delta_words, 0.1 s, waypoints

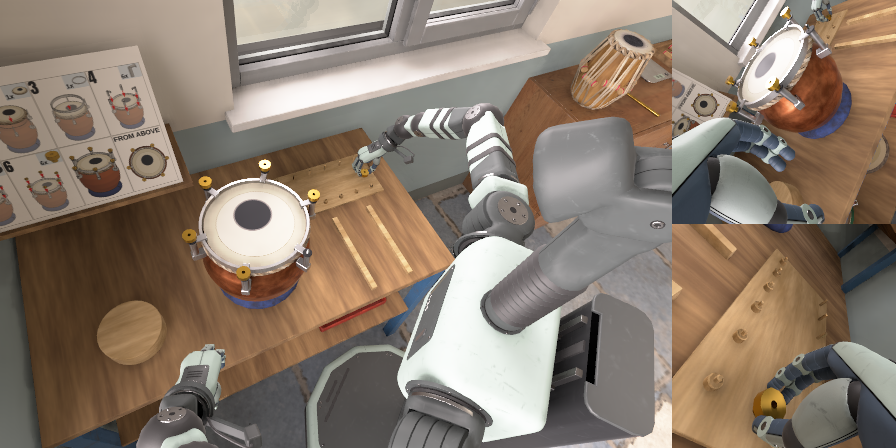R 222 980 849, -1 100 -1, -98 -1 -22, 20, tips 13 23 104, 20 56 105, 5 55 105, -8 34 49. L -105 689 132, 3 100 0, 9 0 -100, 43, tips 13 -12 105, 20 -67 105, 5 -67 105, -8 -34 55. Base. Camera 1012, 11 83 54, 99 -13 0

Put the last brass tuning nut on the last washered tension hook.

R up 30 tipaway 0 close 14t502516495i498493498m500492497r500500498 L near 1 tipaway 0 close 1t500500500i500500500m500499500r500500500 B500500500
